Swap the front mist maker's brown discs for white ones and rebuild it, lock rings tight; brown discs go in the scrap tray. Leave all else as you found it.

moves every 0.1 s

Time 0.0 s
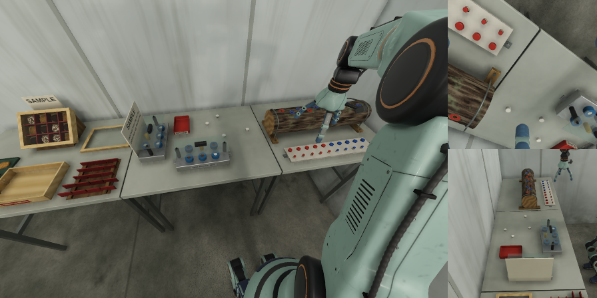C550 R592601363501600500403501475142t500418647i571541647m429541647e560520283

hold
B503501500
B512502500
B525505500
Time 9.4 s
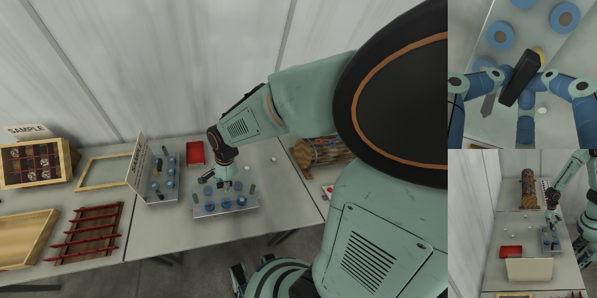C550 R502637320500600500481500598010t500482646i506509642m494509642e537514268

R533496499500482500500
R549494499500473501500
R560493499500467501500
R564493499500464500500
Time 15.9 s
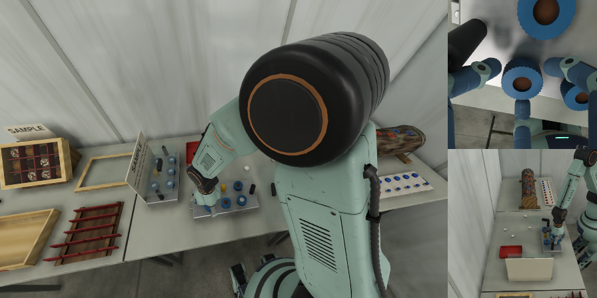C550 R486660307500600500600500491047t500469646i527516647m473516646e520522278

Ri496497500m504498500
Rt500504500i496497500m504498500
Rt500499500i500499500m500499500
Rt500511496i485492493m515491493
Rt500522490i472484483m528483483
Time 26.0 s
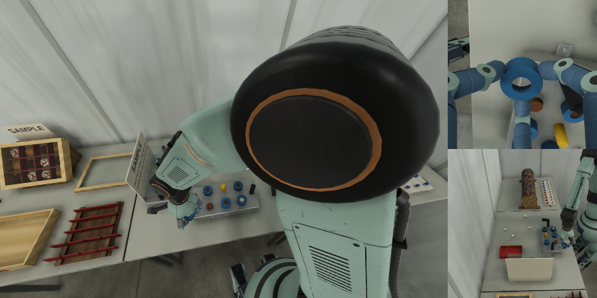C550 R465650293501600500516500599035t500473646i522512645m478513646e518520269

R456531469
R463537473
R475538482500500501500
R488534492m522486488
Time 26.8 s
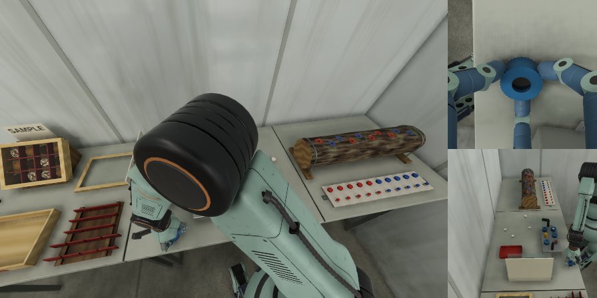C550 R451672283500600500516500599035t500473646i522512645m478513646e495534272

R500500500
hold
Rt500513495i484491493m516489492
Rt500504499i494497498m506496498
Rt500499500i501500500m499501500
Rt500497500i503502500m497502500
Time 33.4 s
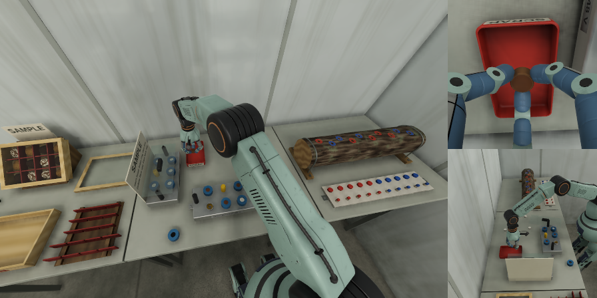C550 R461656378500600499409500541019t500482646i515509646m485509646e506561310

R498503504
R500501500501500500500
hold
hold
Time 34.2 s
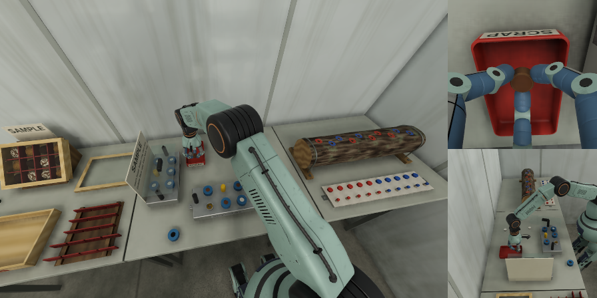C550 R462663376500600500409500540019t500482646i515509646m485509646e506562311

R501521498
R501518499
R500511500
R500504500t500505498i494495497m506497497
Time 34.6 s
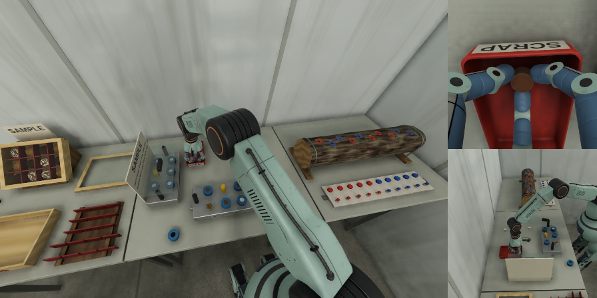C550 R463671375500600500409500540019t500482646i515509646m485509646e505566312

Rt500502499i498498499m502499499
Rt500499500i501501500m499501500
Rt500497500i503502500m497501500
Rt500496500m497502500
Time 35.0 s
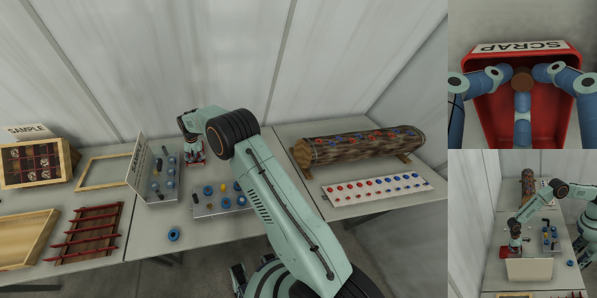C550 R463671375500600500409500540024t500480647i517510646m483510646e505566312

Rt500497500
Rt500498500i502501500
Rt500499500m499501500
R500498500t500499500m499500501
R500489500i501500501
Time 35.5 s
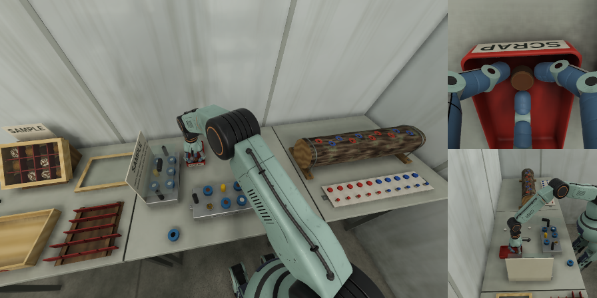C550 R463671375500600500409500540029t500477647i519511646m481511646e505565312

R502479501
R512479505m499500500
R525484511t500497500i503502500m497502500
R541491518
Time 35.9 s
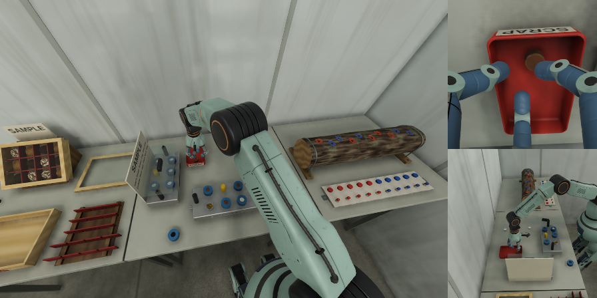C550 R468662378500600500409500540031t500476647i520512647m480512647e509560312

R554496523t500497500
R560499526
R558501525
R547501521
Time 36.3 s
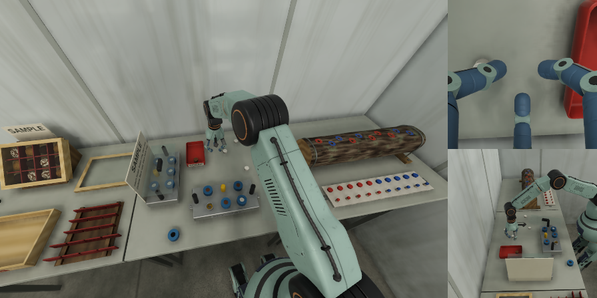C550 R490661387500600500409500540036t500474647i523513647m477513647e521558316

R533501514
R518500507
R505500502
hold
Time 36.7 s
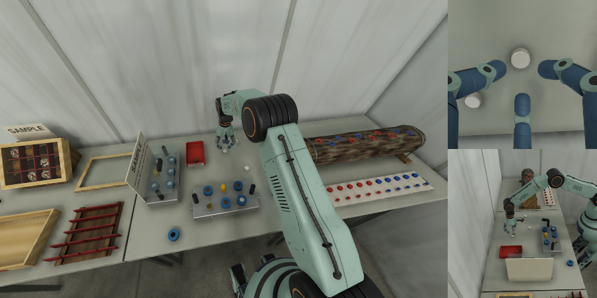C550 R502662392500600500409500540037t500473647i523513647m477513647e526559318

hold
R501512498t500501500i499499500m501499500
R502524496t500504499i495497498m506497498
R502525497t500501500i499500500m501499500
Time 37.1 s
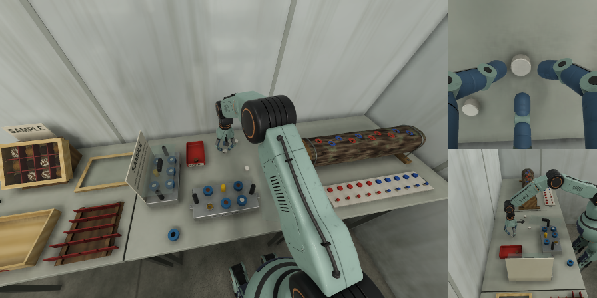C550 R503667391500600500409500540034t500475646i522513646m479512647e525561319

R501518499t500503499i496497498m505497498
R500511500t500500501i501501501m498501501
hold
Ri502501501
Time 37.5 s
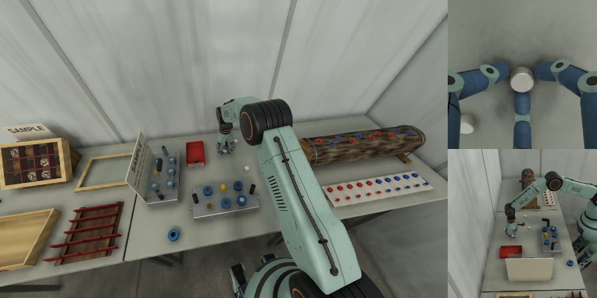C550 R503672391500600500409500540030t500476646i520511646m481511646e525564320

R500500500t500505500i497498500m504498500
Rt500506500
Rt500506500i496498500
Rt500506500i496498500m504497500
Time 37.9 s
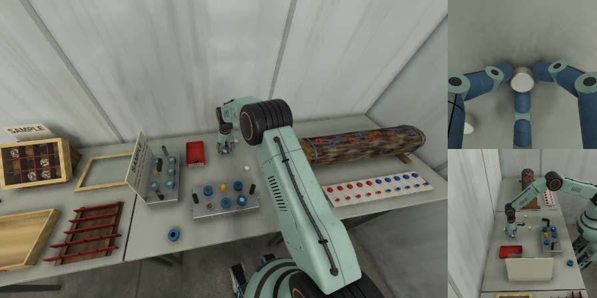C550 R503672391500600500409500540024t500481647i518510646m483510646e525564320

Ri496498500m504497500
Rt500501499i496498500m499500500
Rt500504498i496498498m504497498
Rt500508496i493495496m509495495
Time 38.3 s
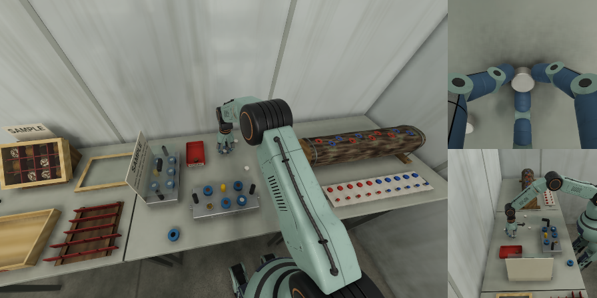C550 R503672391500600500409500540021t500482647i516510647m483510647e525564320

R500499500t500507497i495496497m508495496
R500491500
R500482500i495497497
R500479500
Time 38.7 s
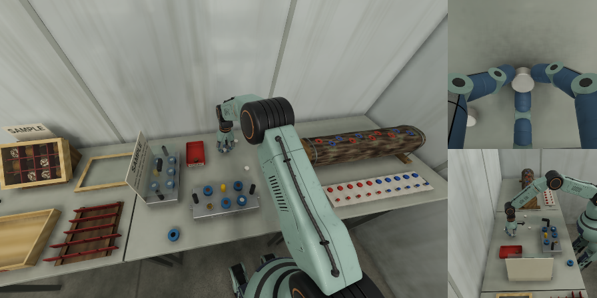C550 R503668391500600500409500540020t500483647i516509646m484510646e525561319

R500482500
R500489500
hold
Rt500504498i493497497
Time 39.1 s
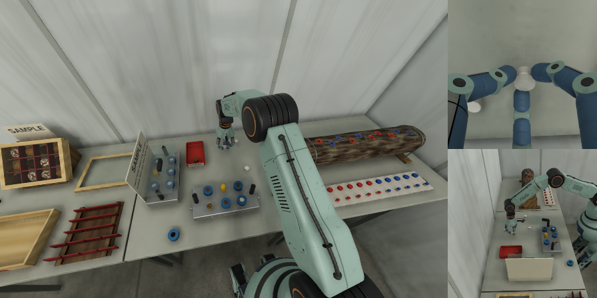C550 R503663391500600500409500540019t500485646i517509646m484509646e526559318

hold
R499499498i492497497m508498497
R498492488500502500500
R495485476500504500500
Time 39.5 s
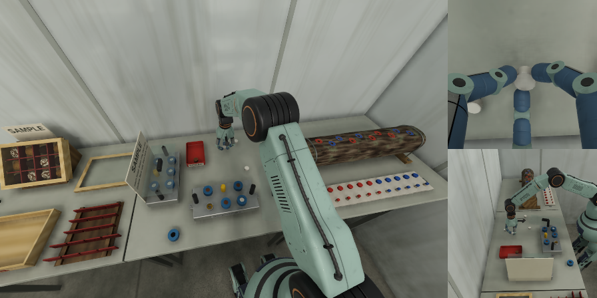C550 R502662389500600500409500541019t500485646i517509646m484509646e526556316

R492483459500506500500
R490485447500508500500
R489486442499510500500t500503499i491497496m509498496
R489487440499511500500t500504499i490496496m510497496
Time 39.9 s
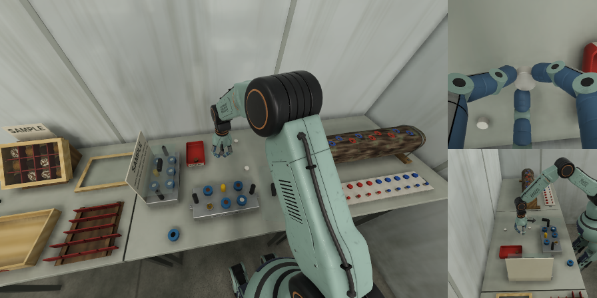C550 R499656372500600501413499550019t500485646i517509646m484509646e525540304

R489488439499512499500t500505498i489496495m511497495
R489489440499512499500i488496495
R488489439499512500500m512497495
R489489440499512500500
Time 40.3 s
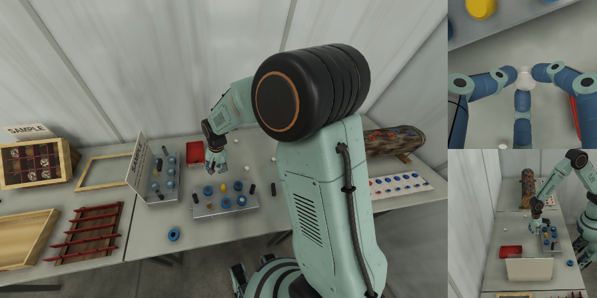C550 R494651345500600501424500565019t500485646i516510646m484509646e526526288

R489489440499512500500i489496495
R489492441499511500500
R489498444499509500500
R490505451499507500500
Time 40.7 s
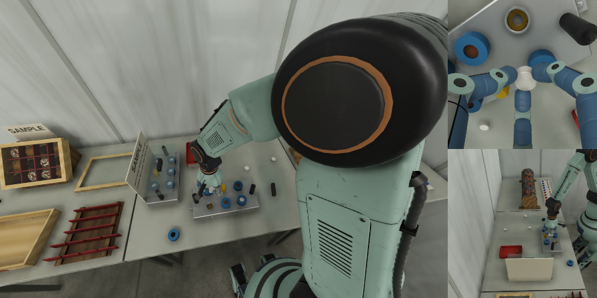C550 R488647316500600501437499578019t500486646i517510646m484510646e527518274

R493514469499505500500
R497519486499503500500
R499514496t500502499i490497496m510497496
Rt500501500i491498497m508498497
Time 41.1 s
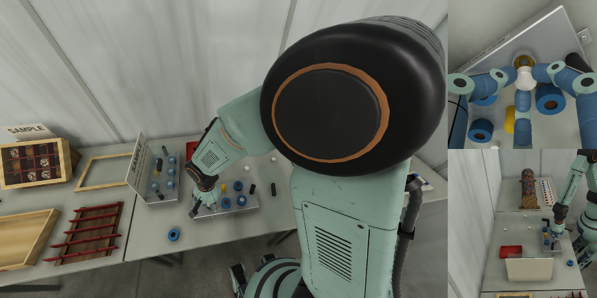C550 R486653307500600501441500581019t500486646i517510646m484510646e524519274

hold
Ri490497496m509498496
R500501501
R500507501
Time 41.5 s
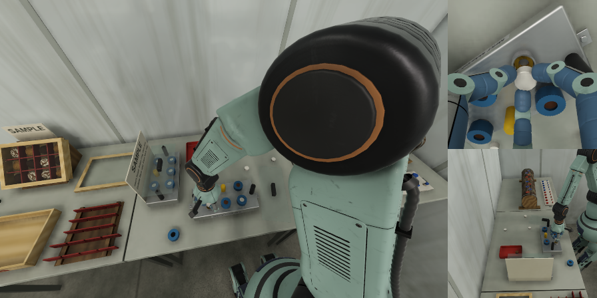C550 R486653307500600500441500581019t500485647i517510646m484510646e524519274

R500512500
R501512500
R500509500
R500507499
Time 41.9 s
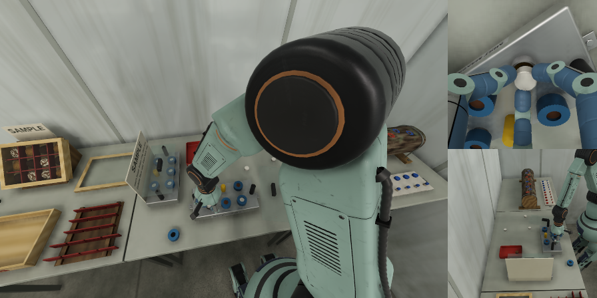C550 R486658307500600500441500580019t500485647i517510646m484510646e522521277

R500506500
R500504500
Rm510498496
Rt500504498i489498495
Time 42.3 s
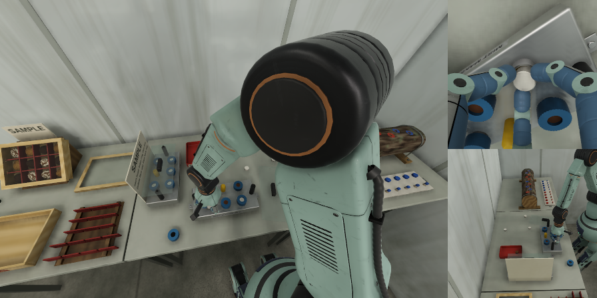C550 R486659307500600500441500581019t500484647i516509646m485509646e521522278

Rt500505498i488498495m511498496
hold
R500497500t500504498
R500493500
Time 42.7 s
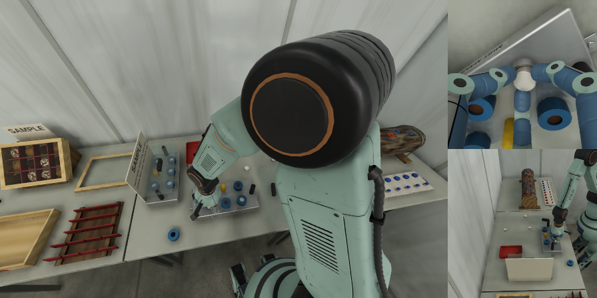C550 R486659307500600500441500580019t500485646i516509646m484509646e521522278

R500494500t500502499i490498496m510498496
Ri492498497m508499497
hold
Ri491498496m509498496
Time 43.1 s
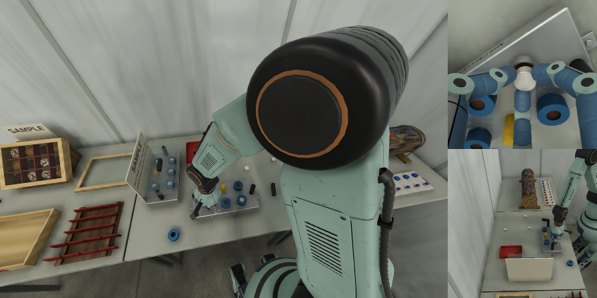C550 R486657307500600500441500580019t500485646i516510646m484509646e522521277

R500501500i490497496
R500505500
R500508500
R500506500
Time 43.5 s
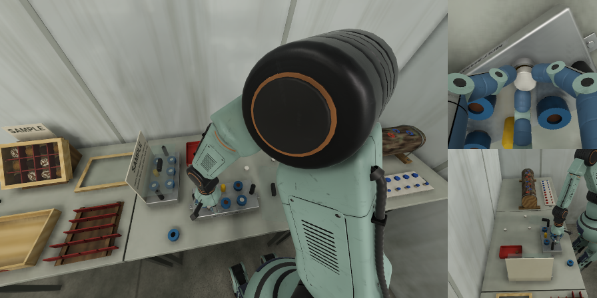C550 R486659307500600500441500580019t500485646i516509646m484509646e521522278

Rt500502499
R500502500t500503499m510499497
Ri489498495m511498496
R500501500t500505498i488497495m512498496
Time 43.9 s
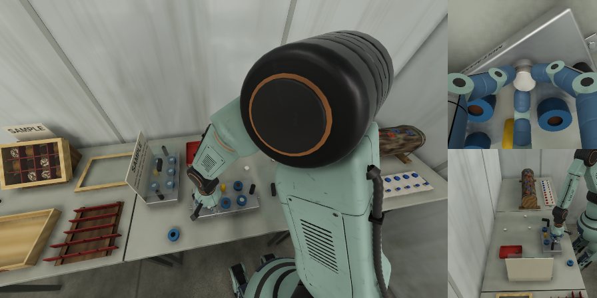C550 R486659307500600500441500581019t500484646i516509646m484509646e521522278

R500497500
R500493500t500504498m511498496
R500494500t500502499i490498496m510498496
Ri492499497m508498497
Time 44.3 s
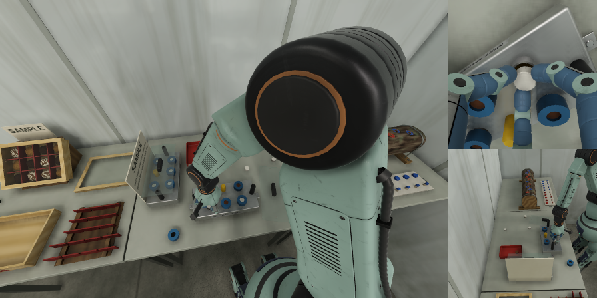C550 R486657307500600500441500581019t500485646i516509646m484509646e522521277

hold
Ri490498496m509498496
R500501500
R500505500i490497496
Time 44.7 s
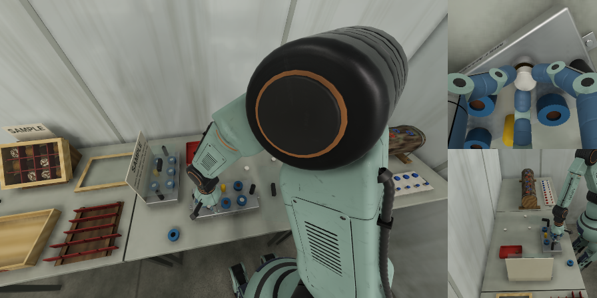C550 R486657307500600500441500581019t500485646i516510646m484509646e522521277

R499508500
R499506500
hold
Rt500503499i490498496m511498496
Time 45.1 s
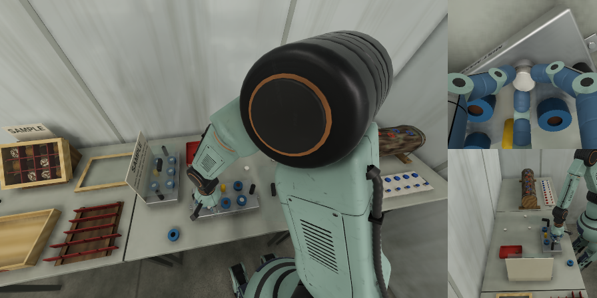C550 R486659307500600500441500581019t500484646i516509646m484509646e520522278

Rt500504498i489497495m512498495
R500501500i488497495
R500497500i489498496
R500493500
R500494500t500503499i491498496m510499496
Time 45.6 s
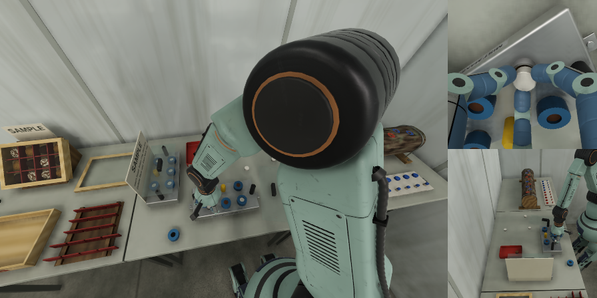C550 R486658307500600500441500581019t500485646i516509646m484509646e522521277

Rt500502500i492498497m508499497
hold
Ri490498496m509498496
hold
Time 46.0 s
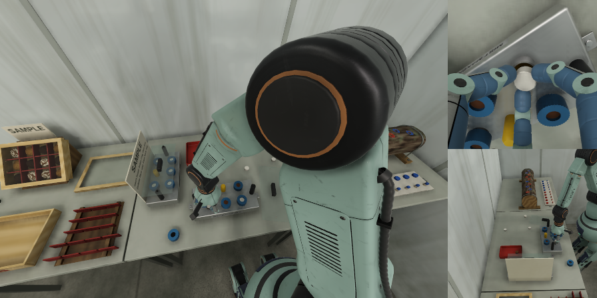C550 R486657307500600500441500581019t500485647i516510646m484510646e522521277

R499504500
R499509500m509498497
Ri490497496
R500503500
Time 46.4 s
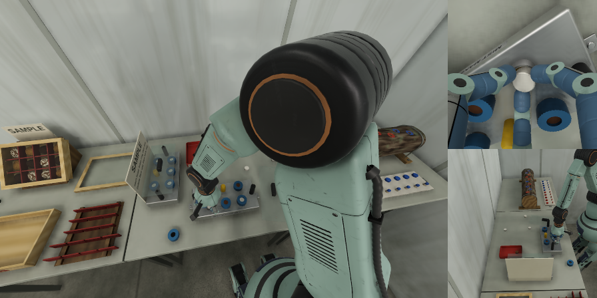C550 R486659307500600500441500581019t500484647i515509645m484509646e521522278

Rt500503498m511498495
Rt500504498i490497496m512497495
R500501500t500505498i489497496
R500497500i490497496m512498496
R500493500
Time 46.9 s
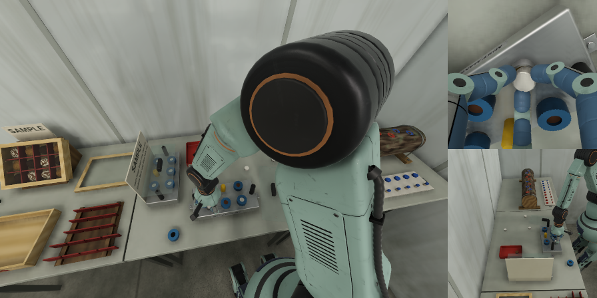C550 R486659307500600500441500581019t500485646i516509646m484509646e521522278

R500494500t500503499i491498496m511498496
Rt500501499i492499497m509498496
Rm509497496
Ri491498497
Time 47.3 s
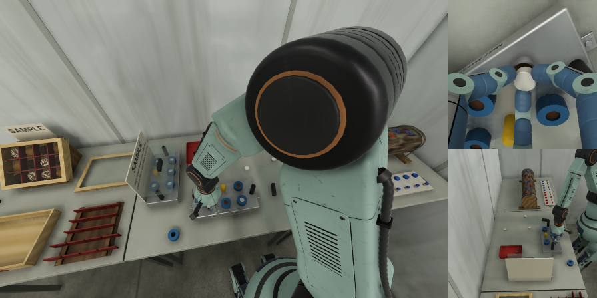C550 R486657307500600500441500580019t500484646i516510646m484510646e522521277

hold
R500504500
R501508500
hold
